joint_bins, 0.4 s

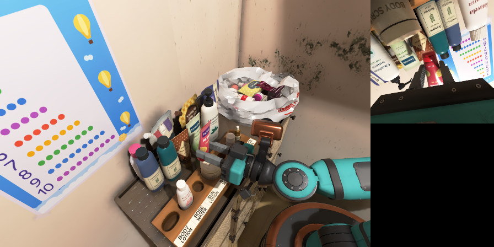R joints -34 -30 131 69 -26 -55, 523 196 160, 99 16 -2, -15 97 20, 35. Camera 306 447 601, 52 -48 -71, -76 -64 -13

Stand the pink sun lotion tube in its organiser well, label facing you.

97 143 134 143 80 100 0
